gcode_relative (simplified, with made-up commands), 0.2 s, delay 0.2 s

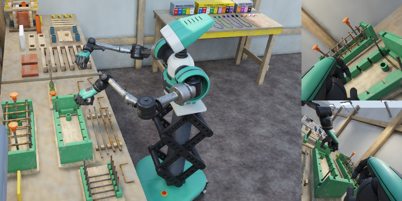R 577 -302 240, 26 51 -82, 37 73 57, 9, tips 18 30 106, 18 64 108, 6 43 74, -10 40 66, -21 39 60. L 600 13 179, 16 0 -99, -99 -3 -16, 16, tips 17 -25 106, 17 -69 107, 7 -43 74, -10 -40 66, -21 -39 59. Base. Camera 696 1618 1284, -25 -80 -55, -97 25 7

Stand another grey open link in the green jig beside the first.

T1 G91 G1 X0.0 Y0.0 Z0.0 A0.0 B0.0 C0.0 S9.1
T2 G91 G1 X-10.3 Y47.3 Z0.1 A0.0 B-0.4 C0.5 S16.5
